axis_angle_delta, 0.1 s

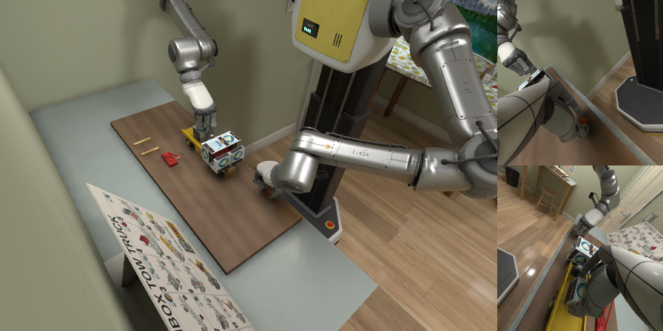R 477 -109 959, 1 -1 -100, 14 99 -1, 34, tips 12 13 134, 17 78 135, 7 48 68, -11 46 60. L 445 169 885, -1 -4 -100, 26 96 -4, 6, tips 16 -35 134, 17 -68 135, 7 -47 80, -10 -43 71. Base. Camera 879 525 1535, -49 -51 -70, -77 64 7

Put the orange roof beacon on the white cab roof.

right position: 0.0 -0.1 0.0; gripper: 3.4; thumb: 0.0 -0.1 0.0; index: 0.0 0.0 0.0; middle: 0.0 0.0 0.0; ring: 0.0 0.0 0.0
left position: 0.0 0.0 0.0; gripper: 0.1; thumb: 0.1 -0.4 0.0; index: 0.0 0.4 0.0; middle: 0.0 0.0 0.0; ring: 0.0 0.0 0.0
base: 0.0 0.0 0.0
